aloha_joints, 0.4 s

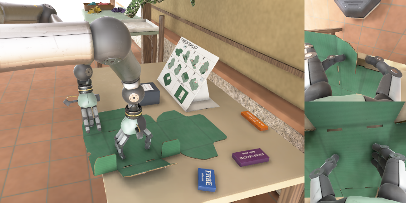R joints 94 8 -127 82 -54 9 -14, 535 -53 20, -1 0 -100, -100 0 1, 86, tips 0 -52 145, 23 50 147, 0 51 146, -23 51 146. L joints 80 51 -111 115 -54 -10 59, 410 177 17, -1 -24 -97, 0 97 -24, 44, tips 0 32 129, 23 -101 131, 0 -30 130, -23 -101 131. Torso joints 750. Base. Camera 300 -792 631, 34 82 -47, 93 -38 1
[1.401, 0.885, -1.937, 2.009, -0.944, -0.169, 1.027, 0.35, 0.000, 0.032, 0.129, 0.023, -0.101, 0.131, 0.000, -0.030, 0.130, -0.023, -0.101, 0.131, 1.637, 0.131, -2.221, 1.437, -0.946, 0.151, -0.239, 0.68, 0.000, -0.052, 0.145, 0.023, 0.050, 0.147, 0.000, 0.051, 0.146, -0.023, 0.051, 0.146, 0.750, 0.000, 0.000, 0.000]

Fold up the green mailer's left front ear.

[1.405, 0.816, -1.907, 2.021, -0.976, -0.183, 1.114, 0.35, 0.000, 0.032, 0.130, 0.023, -0.103, 0.128, 0.000, -0.030, 0.130, -0.023, -0.103, 0.128, 1.612, 0.123, -2.234, 1.425, -0.928, 0.124, -0.237, 0.56, 0.000, -0.049, 0.145, 0.023, 0.051, 0.148, 0.000, 0.046, 0.147, -0.023, 0.044, 0.147, 0.749, 0.000, 0.000, 0.000]
